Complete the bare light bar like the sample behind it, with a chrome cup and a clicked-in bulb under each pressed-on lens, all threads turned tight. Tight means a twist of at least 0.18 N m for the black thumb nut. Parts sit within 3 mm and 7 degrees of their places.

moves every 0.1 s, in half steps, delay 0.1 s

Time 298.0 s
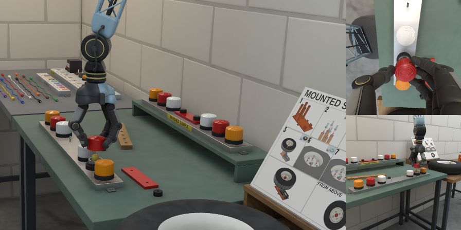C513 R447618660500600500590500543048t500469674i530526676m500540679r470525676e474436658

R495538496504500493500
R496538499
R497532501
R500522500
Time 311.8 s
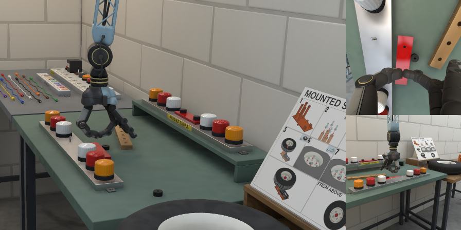C513 R442631715500600500590500543000t500488660i530615665m500508662r470617664e449446710

Rt500503503i500503498r500502498
Rt500503503m500497501r500503498
Rt500503503i500502498m500497501r500503498
Rt500504502i500502498
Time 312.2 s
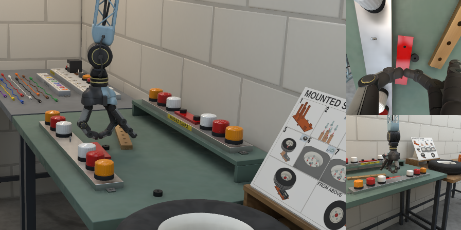C513 R442631715500600500590500543000t500490664i530617664m500509665r470616665e449446710

Rt500505501m500497501r500502498
Rt500504500i500503498
Ri500503498m500497501
Rr500503498
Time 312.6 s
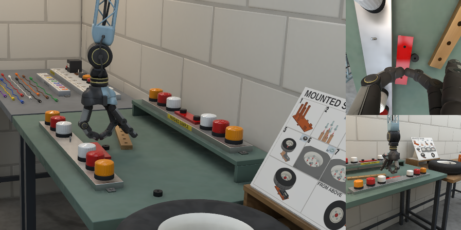C513 R442631715500600500590500543000t500492667i530616665m500511669r470616664e449446710

Rt500503500i500502498m500497501r500503498
Rt500498501i500502498
Rt500496502m500497500r500502498
Rt500494504i500503498m500497501
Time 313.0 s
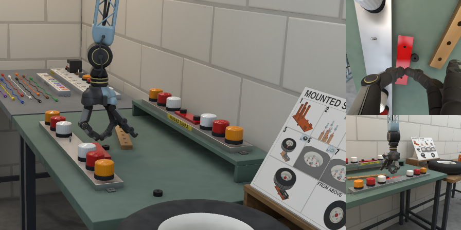C513 R442631715500600500590500543000t500491669i530615665m500512672r470618663e449446710

Rt500495504i500503498m500498501
Rt500496504m500500501r500503498
Rt500496504i500502498m500501502r500503498
Rt500496503i500502498m500502502
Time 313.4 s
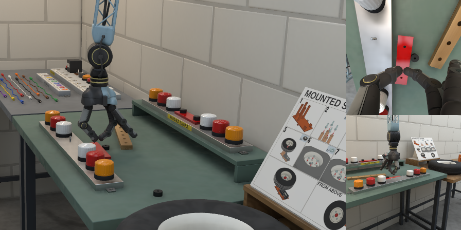C513 R442631715500600500590500543001t500486673i530617664m500510672r470616664e449446710

Rr500502498
Rt500498501i500503498m500502502
Ri500503498
Rm500502501r500503498
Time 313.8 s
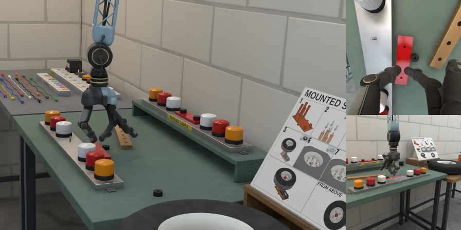C513 R442631715500600500590500543007t500482675i530615665m500512675r470617664e449446710

Ri500502498m500502501r500503498
Ri500502498m500502501
Rr500502498
R500506500i500503498m500502501
